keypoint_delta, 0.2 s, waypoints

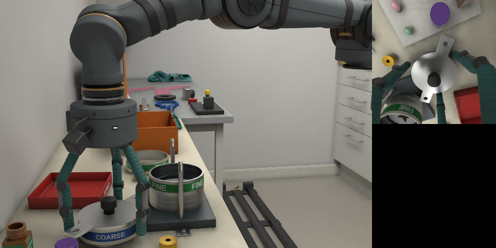R -127 305 599, 0 100 -1, -89 -1 -46, 114. Camera 325, 0 23 97, 100 1 0

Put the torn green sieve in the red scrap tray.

R500493500
